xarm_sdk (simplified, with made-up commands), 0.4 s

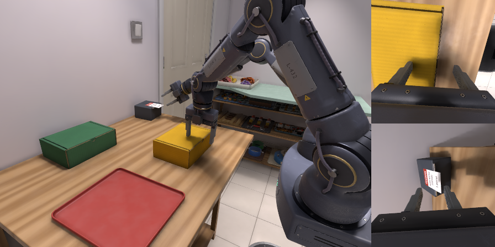R 806 -259 899, 82 8 -56, -56 -6 -83, 46. L 479 5 869, 6 -12 -99, -100 0 -6, 88. Base. Camera 190 683 1226, 43 -82 -38, -88 -48 4
right.set_servo_cartesian([806.5, -259.0, 898.9, -124.2, 0.1, -84.3])
right.set_gripper_position(355)
left.set_servo_cartesian([478.7, 4.9, 869.4, -176.7, -6.9, -90.5])
left.set_gripper_position(680)
base.move(0.0, 0.0, 0.0)

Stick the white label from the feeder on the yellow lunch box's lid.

right.set_servo_cartesian([806.0, -258.2, 898.8, -124.2, -0.2, -84.3])
left.set_servo_cartesian([529.6, 41.2, 902.7, -176.8, -9.4, -90.5])
left.set_gripper_position(379)
base.move(0.2, 0.0, 0.0)
